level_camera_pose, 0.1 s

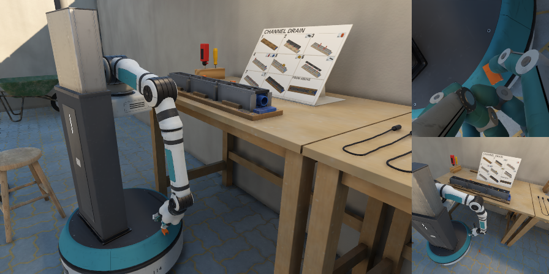R -185 755 1013, -36 75 55, 41 66 -63, 18, tips 0 29 98, 28 -9 147, 5 -10 115, -6 -9 116, -28 -9 147. Base. Camera 1100, 0 34 94, 100 1 0
R454689503464575555541566437018t500500500i500500500m500500500r500500500l500500500 B500500500

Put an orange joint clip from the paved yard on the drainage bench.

R453692504466577553543563435018t500499501m491499492r509499492
